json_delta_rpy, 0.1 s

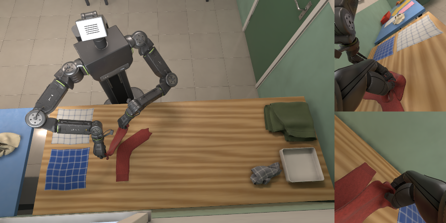R 480 -301 906, 4 -2 -100, 84 -54 5, 0, tips 16 40 101, 18 53 106, 3 50 105, -10 45 103, -23 46 92. L 376 -110 908, 0 -3 -100, -1 100 -3, 0, tips 12 -42 102, 18 -50 106, 3 -47 106, -11 -42 102, -24 -43 92. Base. Camera 909 -119 2217, -32 20 -92, 54 84 0

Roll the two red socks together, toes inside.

{"right": {"position": {"x": 7.6, "y": 2.8, "z": -1.1}, "rotation": {"roll": -0.3, "pitch": -0.1, "yaw": 0.7}}, "left": {"position": {"x": 7.7, "y": 2.8, "z": -1.5}}}
